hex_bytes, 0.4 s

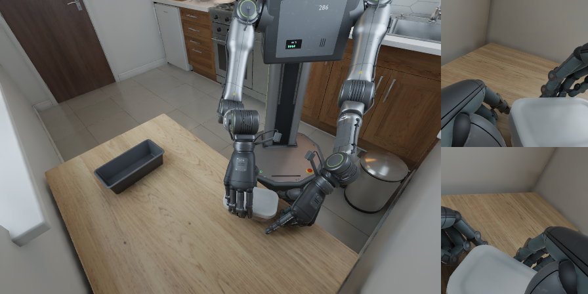R 55 615 420, 13 99 -4, -29 0 -96, 92, tips 17 2 148, 25 111 150, 5 112 149, -15 112 145, -33 111 128. L 124 657 396, -70 68 23, 31 0 95, 83, tips 18 13 147, 18 -124 148, 8 -52 89, -12 -48 79, -26 -46 71. Camera 680, -5 67 74, 100 7 0

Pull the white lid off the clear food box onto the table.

80180080080080080052D8008008008008008008008008008008008008008008007FF8007FF800800800470800800800800800800800800800800800800800800800
